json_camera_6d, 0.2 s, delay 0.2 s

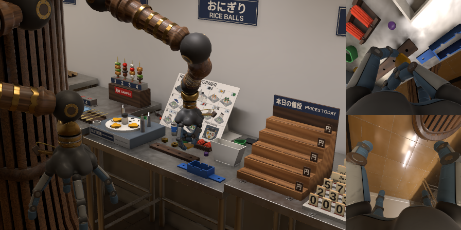R -265 245 1261, -1 95 33, 92 -12 37, 195, tips 0 -110 179, 109 0 179, 0 109 179, -109 0 179. L 72 134 2108, -1 94 33, 76 22 -61, 0, tips 0 -34 116, 31 0 178, 0 7 145, -31 0 177. Base. Camera 883, 1 -95 -33
{"right": {"position": [-0.265, 0.245, 1.261], "rotation": [-0.387, -0.304, 0.871, 0.922, -0.118, 0.369], "gripper": 0.195, "thumb": [0.000, -0.110, 0.179], "index": [0.109, 0.000, 0.179], "middle": [0.000, 0.109, 0.179], "ring": [-0.109, 0.000, 0.179]}, "left": {"position": [0.072, 0.134, 2.108], "rotation": [0.647, -0.251, 0.720, 0.763, 0.220, -0.608], "gripper": 0.000, "thumb": [0.000, -0.034, 0.116], "index": [0.031, 0.000, 0.178], "middle": [0.000, 0.007, 0.145], "ring": [-0.031, 0.000, 0.177]}, "base": [0.000, 0.000, 0.000]}

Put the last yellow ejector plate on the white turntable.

{"right": {"position": [-0.265, 0.244, 1.261], "rotation": [-0.387, -0.303, 0.871, 0.922, -0.118, 0.369], "gripper": 0.195, "thumb": [0.000, -0.110, 0.179], "index": [0.109, 0.000, 0.179], "middle": [0.000, 0.109, 0.179], "ring": [-0.109, 0.000, 0.179]}, "left": {"position": [0.016, 0.048, 2.148], "rotation": [0.564, -0.270, 0.780, 0.826, 0.189, -0.531], "gripper": 0.000, "thumb": [0.000, -0.034, 0.121], "index": [0.024, 0.000, 0.175], "middle": [0.000, 0.013, 0.139], "ring": [-0.024, 0.000, 0.175]}, "base": [0.000, 0.000, 0.000]}
